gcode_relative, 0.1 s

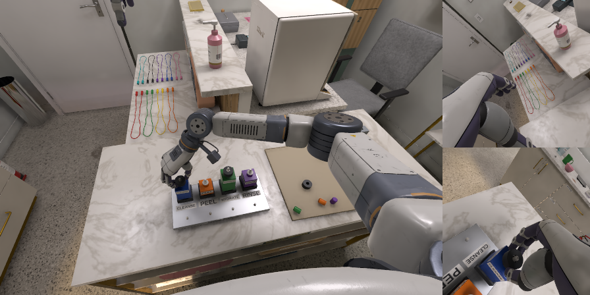R 467 49 126, 0 -1 -100, -31 95 -1, 26, tips 14 27 124, 25 67 125, 7 68 125, -10 41 57, -21 40 52. L 620 80 560, 0 0 -100, -100 0 0, 96, tips 15 12 123, 21 -106 124, 4 -106 125, -13 -107 122, -28 -104 102. Base. Camera 125 -16 687, 62 -13 -77, -20 -98 0

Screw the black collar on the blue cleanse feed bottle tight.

T1 G91 G1 X0.0 Y-0.6 Z0.1 A-0.1 B0.1 C-8.8 S11.0
